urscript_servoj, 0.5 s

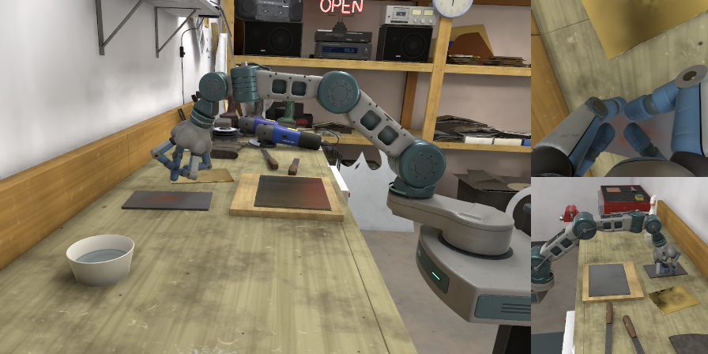R joints 42 -43 45 52 9 57 -132, 794 -132 43, 43 -8 -90, -50 81 -31, 2, tips 0 0 158, 20 0 124, 0 21 125, -21 0 125. Torso joints 520. Camera 528 844 337, 3 -96 -28, -100 -4 4
servoj([0.7359, -0.7582, 0.7894, 0.9072, 0.1578, 0.9988, -2.3079])
rq_move(252)
set_thumb([0.000, 0.000, 0.158])
set_index([0.020, 0.000, 0.124])
set_middle([0.000, 0.021, 0.125])
set_ring([-0.021, 0.000, 0.125])
set_torso([0.520])

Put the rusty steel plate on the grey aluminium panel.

servoj([0.7601, -0.7897, 0.8145, 0.9562, 0.1482, 0.9254, -2.2869])
set_index([0.021, 0.000, 0.124])
